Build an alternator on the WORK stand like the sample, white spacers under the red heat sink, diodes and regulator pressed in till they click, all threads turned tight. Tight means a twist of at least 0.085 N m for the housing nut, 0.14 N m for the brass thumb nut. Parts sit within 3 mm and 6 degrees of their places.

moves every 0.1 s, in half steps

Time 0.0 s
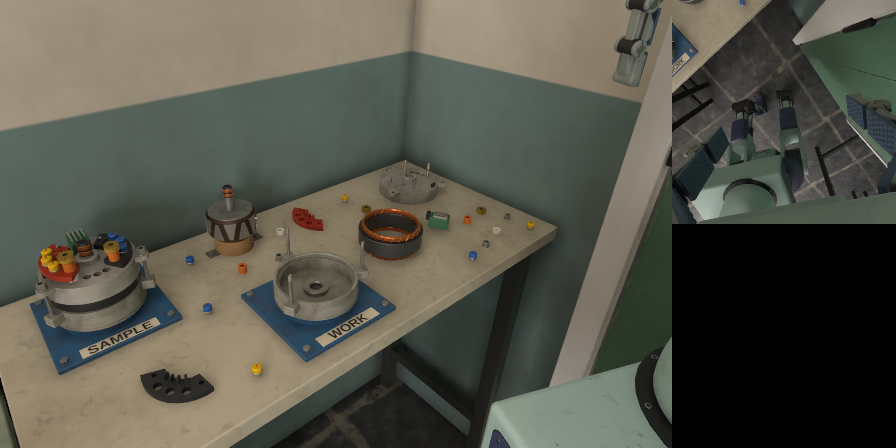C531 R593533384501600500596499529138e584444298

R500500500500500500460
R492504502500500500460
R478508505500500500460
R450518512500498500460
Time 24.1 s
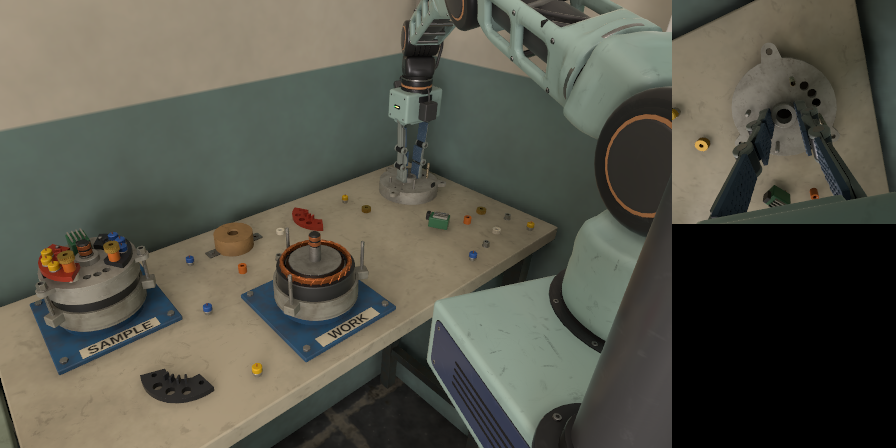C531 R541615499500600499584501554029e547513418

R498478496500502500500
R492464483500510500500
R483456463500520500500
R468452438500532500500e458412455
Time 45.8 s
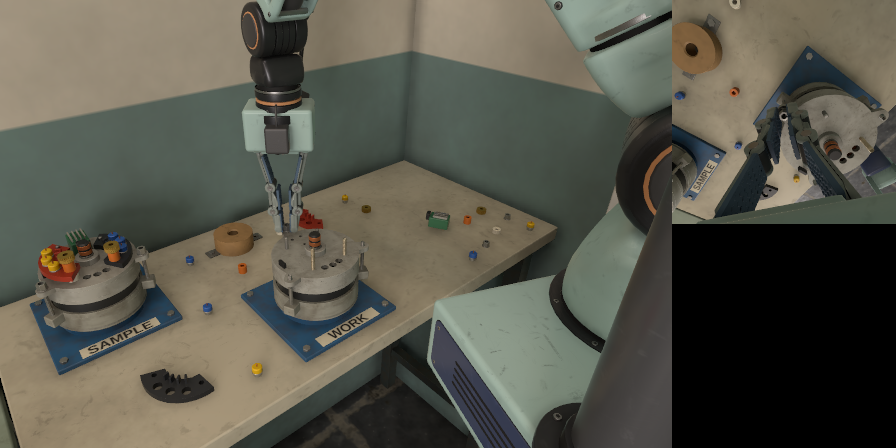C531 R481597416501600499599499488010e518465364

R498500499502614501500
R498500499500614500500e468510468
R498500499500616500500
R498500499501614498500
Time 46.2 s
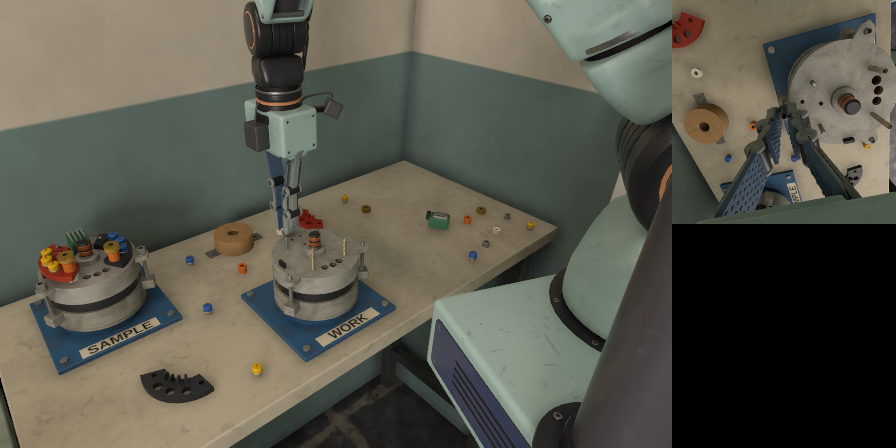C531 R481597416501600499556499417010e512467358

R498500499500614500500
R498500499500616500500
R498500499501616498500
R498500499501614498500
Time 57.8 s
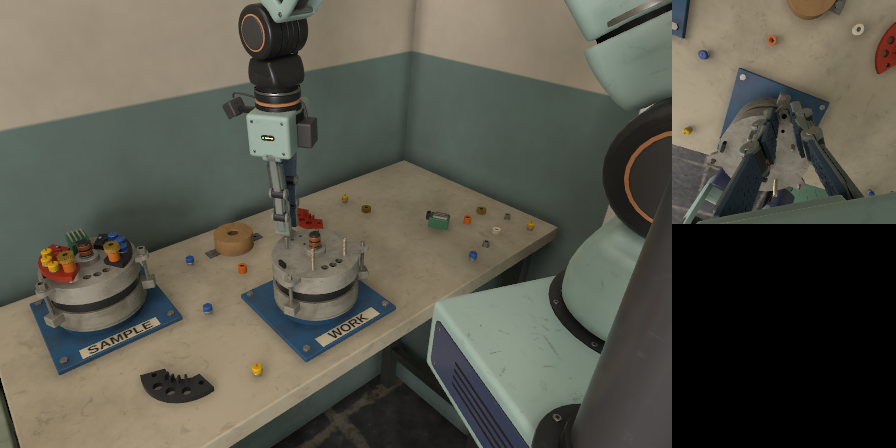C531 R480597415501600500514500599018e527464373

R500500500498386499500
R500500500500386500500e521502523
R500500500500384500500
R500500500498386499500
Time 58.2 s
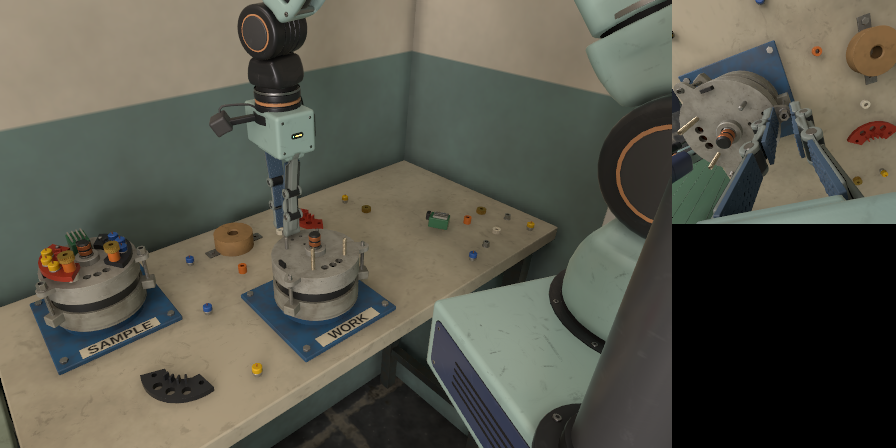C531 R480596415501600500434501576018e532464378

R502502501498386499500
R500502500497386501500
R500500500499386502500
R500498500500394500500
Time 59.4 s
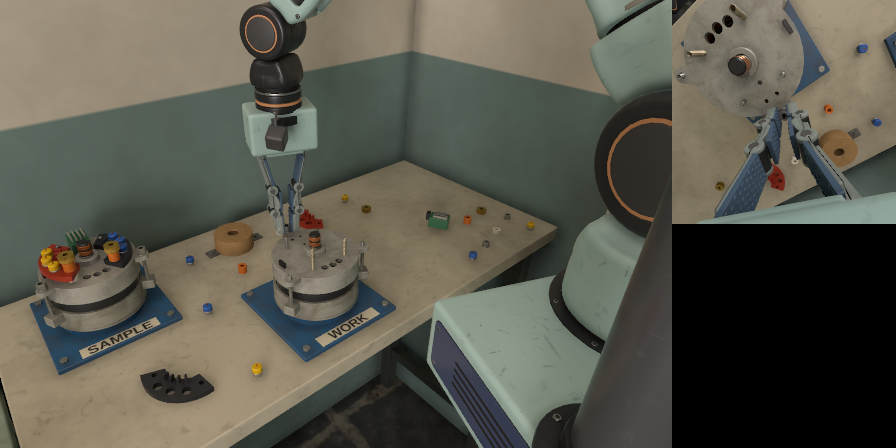C531 R480596415500600499404500473010e540467387

R500500500500572500500e478492479
R500500500500594500500
R500500500500606500500
R500500500500610500500
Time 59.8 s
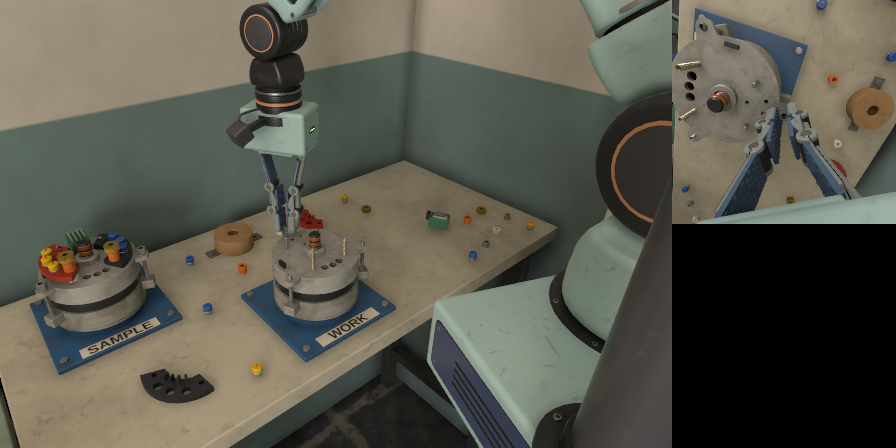C531 R480597415500600499409500542010e536466383

R500500500501610498500
R500500500501612498500
R500500500501610498500
R500500500500610500500
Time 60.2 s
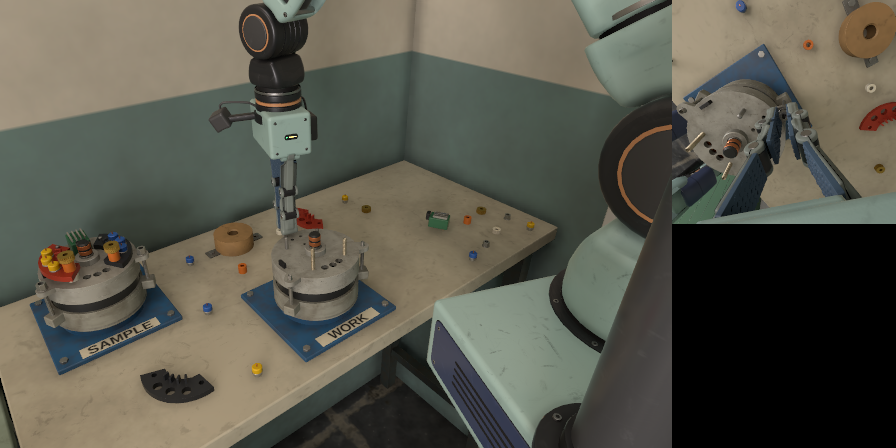C531 R480597415500600499470501595010e531464377

R500500500502610501500
R500500500501610498500e470498469
R500500500501610498500
R500500500501610498500
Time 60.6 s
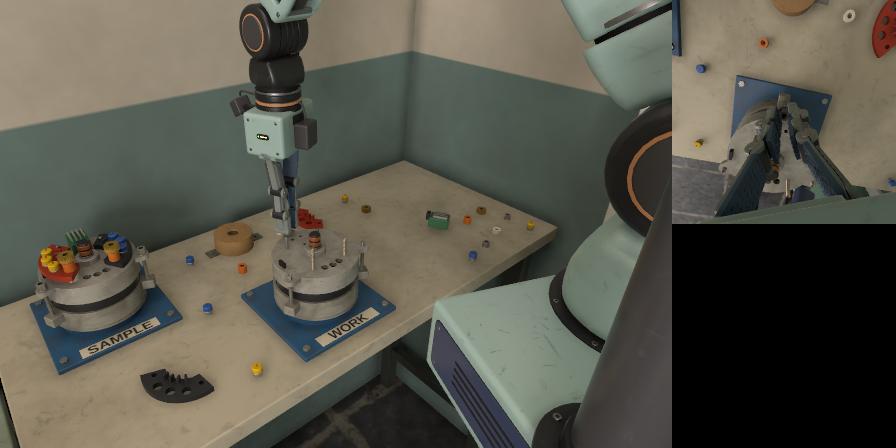C531 R481597415501600499549501587010e525464372

R500500500502610501500
R500500500502612501500
R500500500501610498500
R498500499500610500500
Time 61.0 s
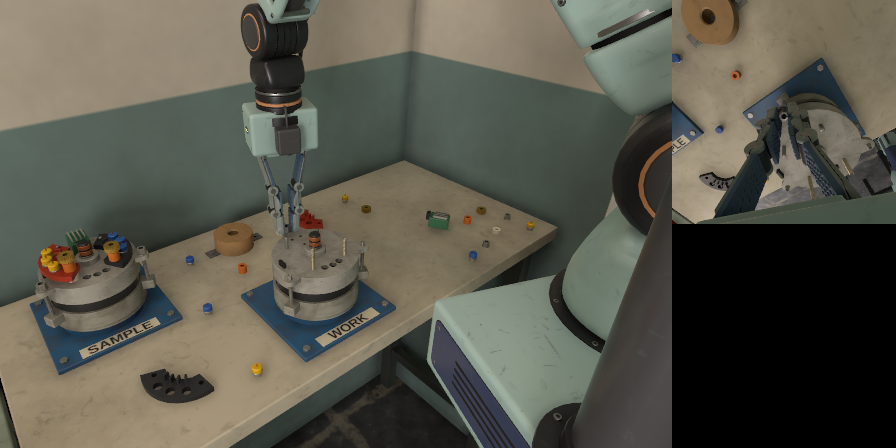C531 R481597416501600499597500523010e520465367

R498500499500612500500
R498500499500610500500
R498500499500608500500e471510468
R498500499501610498500
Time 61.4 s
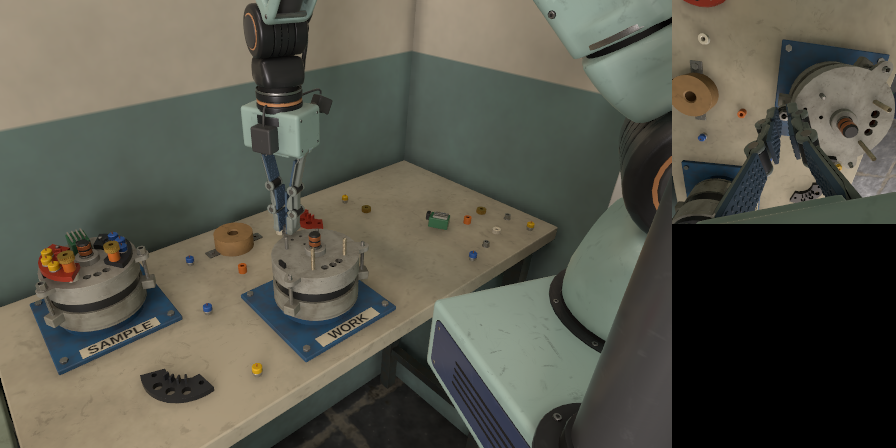C531 R481597416500600499582499443010e514466361

R498500499501610498500
R498500499500610500500
R498500499500610500500
R498500499500610500500
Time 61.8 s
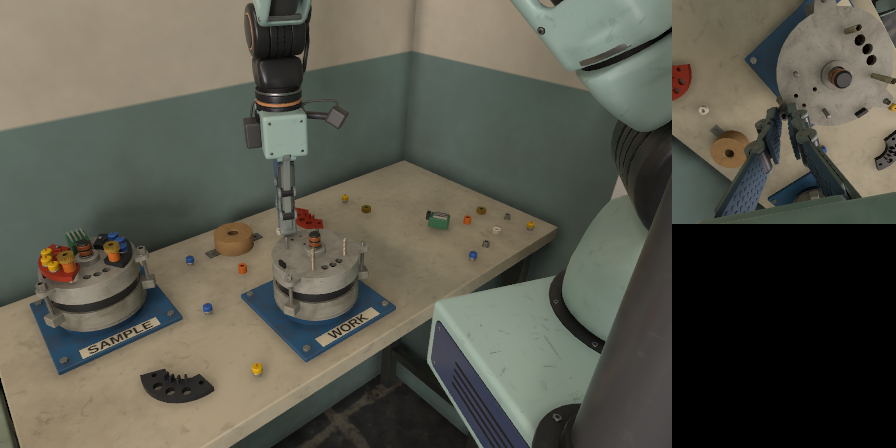C531 R481597416501600499515499401010e508469355

R498500499502610501500
R498500499501602498500
R498500499500586500500
R498500499500552500500
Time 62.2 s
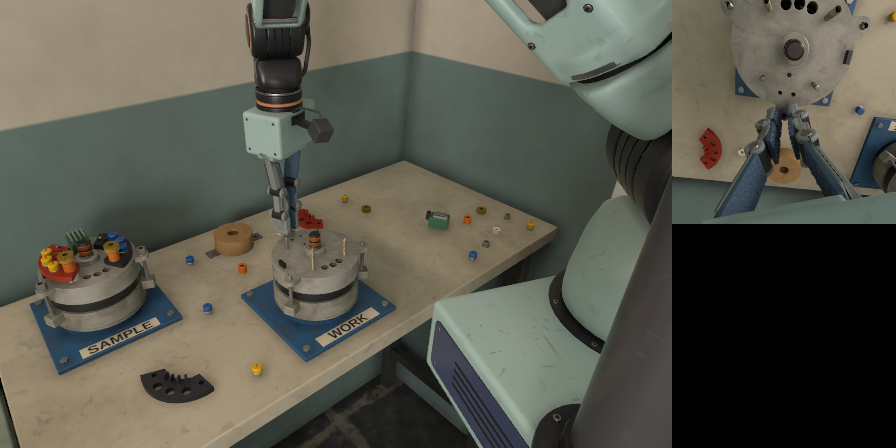C531 R481597416501600499448500415010e503472350

hold
hold
hold
R498500499500500500510
R498500499500498500508
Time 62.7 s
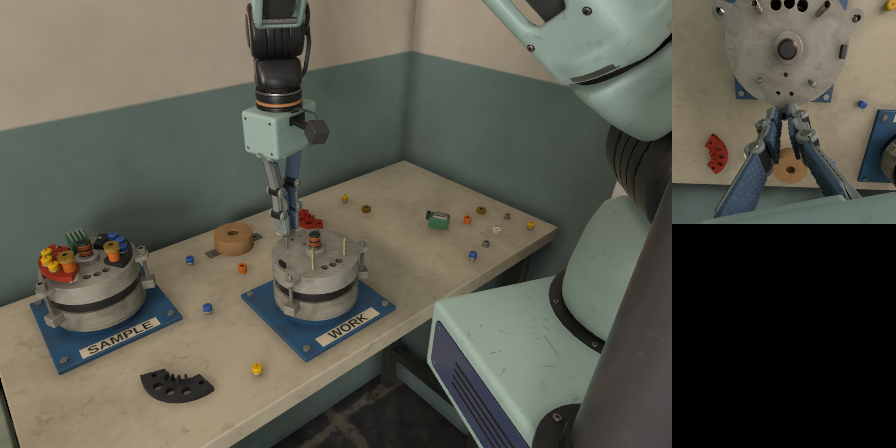C531 R481597416501600499445500417010e503473349

hold
hold
hold
hold
hold
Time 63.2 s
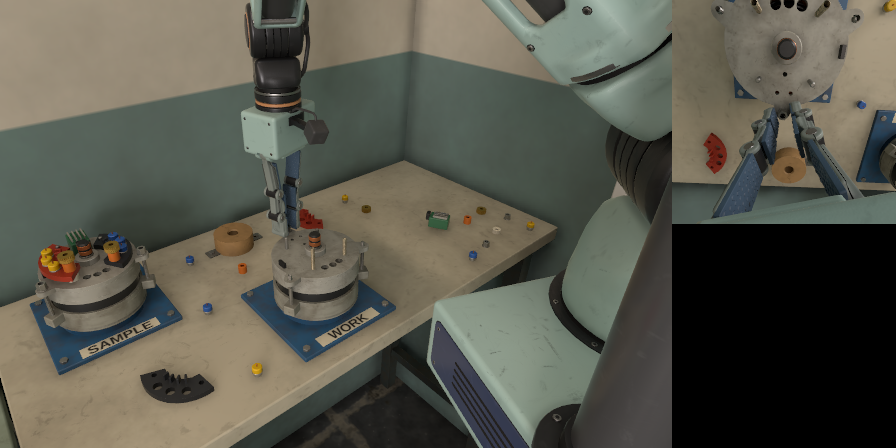C531 R481597416501600499446500416018e503473350

R500484500
R506470501500498500500
R534468509500478500500
R566478520500454500507e536470518
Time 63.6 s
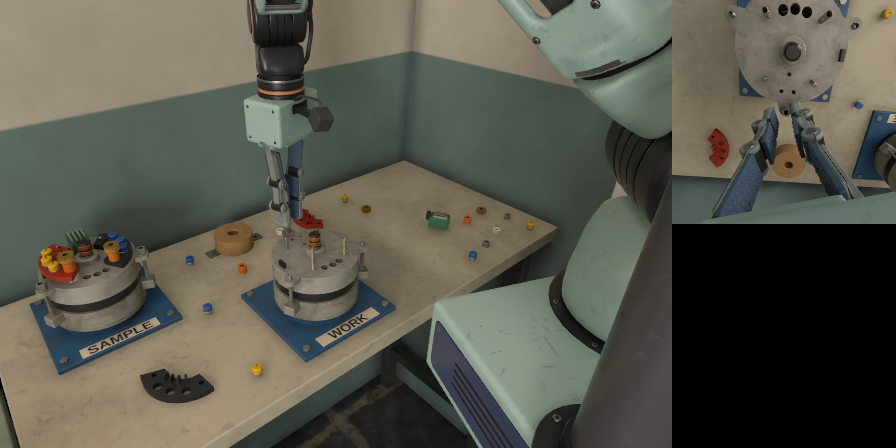C531 R483592416501600500451500413018e506470349

R590496530500436500500
R602512533500424500500
R608524534500416500500
R606528533500416500500
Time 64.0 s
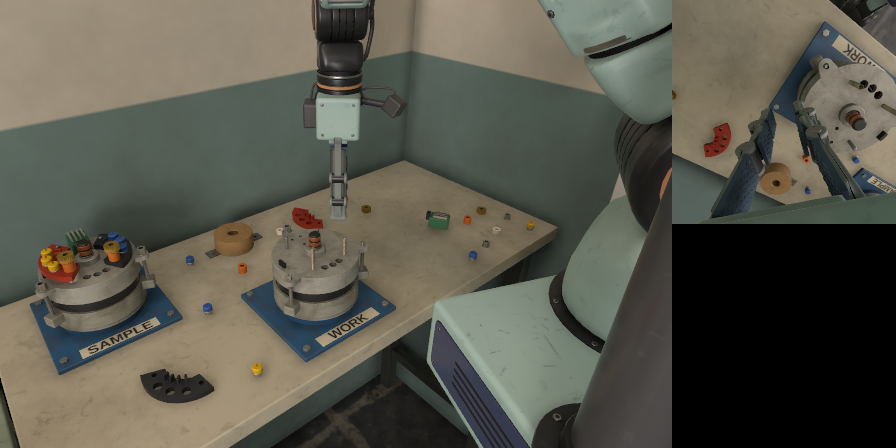C531 R504594423500600500503500400025e517464359

R606530533500416500500
R606530533501416498500
R606528533501416498500
R606530531500414500500
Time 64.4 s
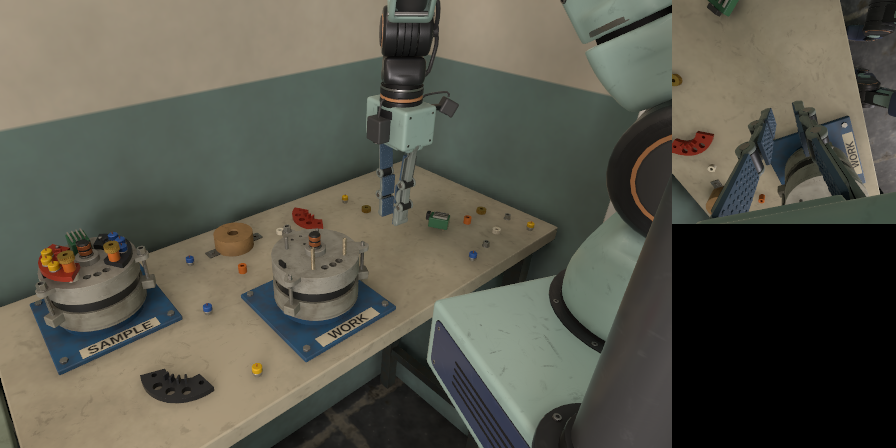C531 R527600430500600500561499420025e529463373

R605530532500416500500
R606530533500416500500
R606530533501416498500
R604530534501418498500
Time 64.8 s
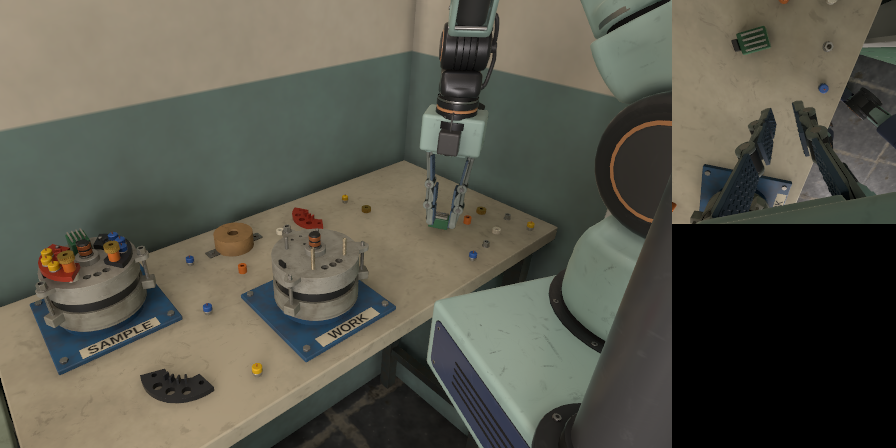C531 R550607437500600499596500471025e545465386

R602528533500420500500
R592526529500428500500
R568518519500448500500
R542510512501466498500
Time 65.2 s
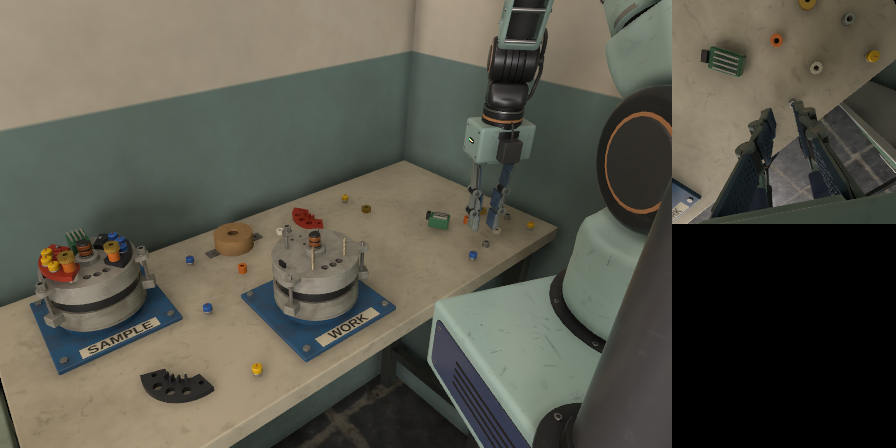C531 R569612444499600499598501522025e561469395

R520506505501484498500
R505502503
R499500502500500500500
hold
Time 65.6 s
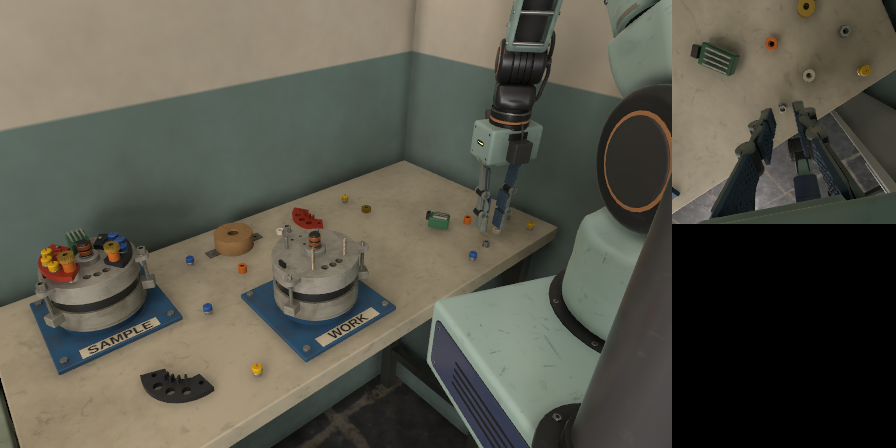C531 R571613444500600499596501529025e563470396

R501500498500502500500
R501506498500510500500
R499514497500518500500
R497520498500524500500
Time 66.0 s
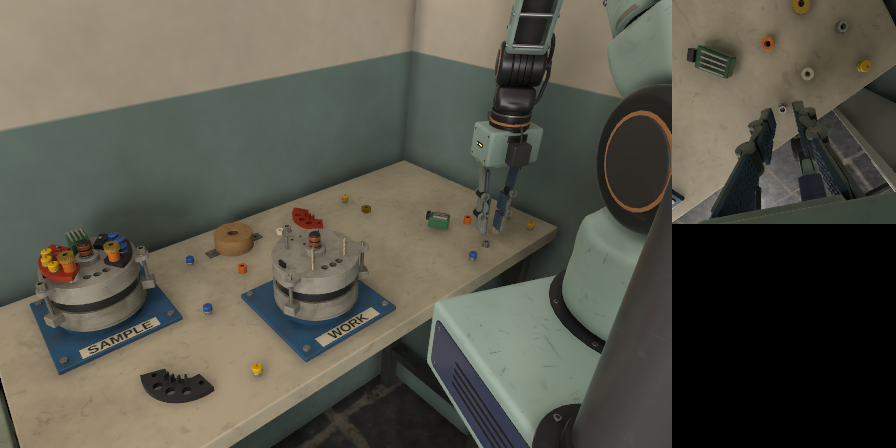C531 R571615444500600499597501522025e562470397

R498520496500528500500
R498522496500526500500
R499522497501522498500
R499522497500514500500
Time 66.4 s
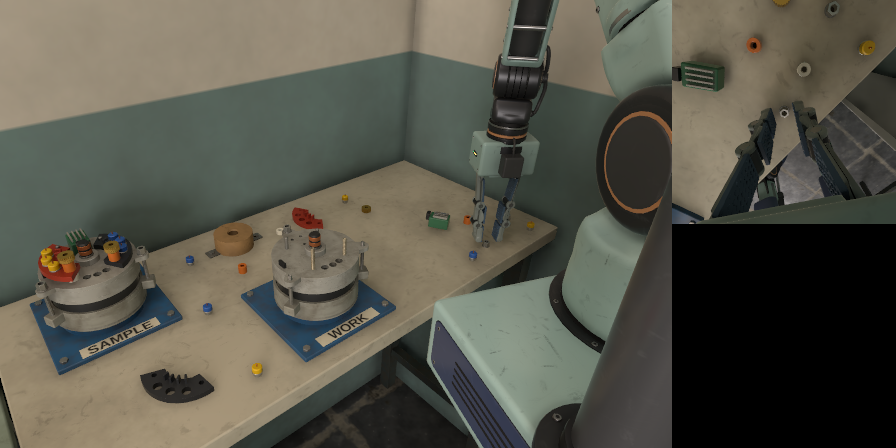C531 R571619444500600499600500504025e560473399

R498520499500504500500
hold
R500502500
hold
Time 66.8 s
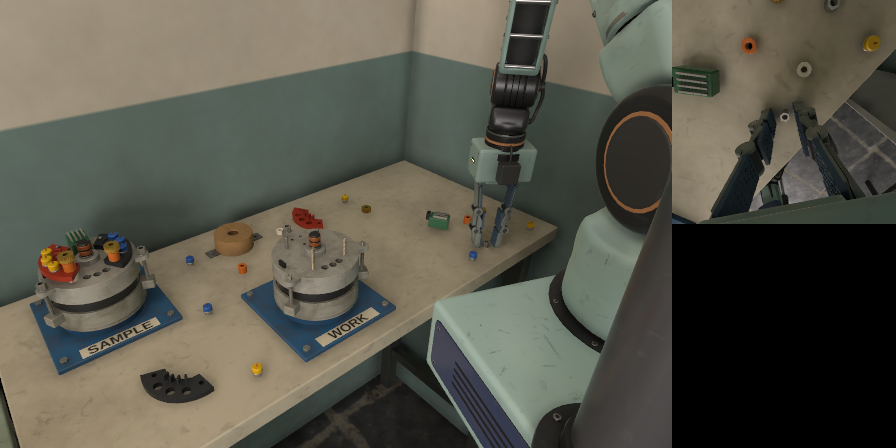C531 R570622443500600499600500502025e560475401

R500500500500500500475
hold
hold
hold
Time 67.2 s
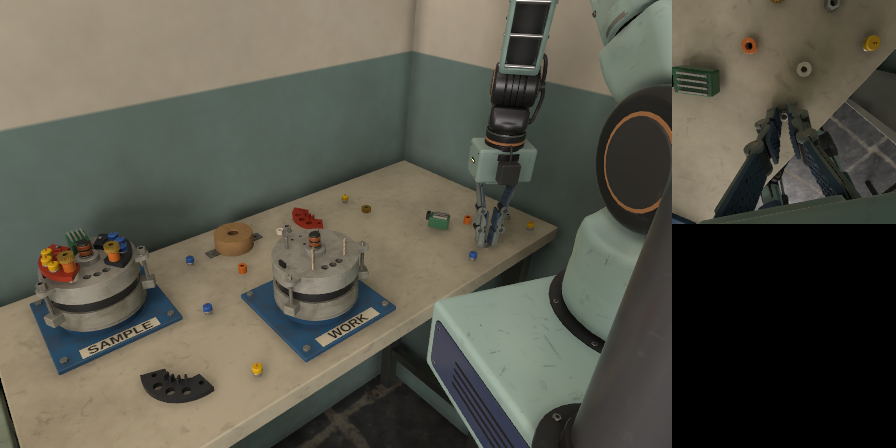C531 R570622443500600499600500502011e560475401

hold
hold
hold
hold
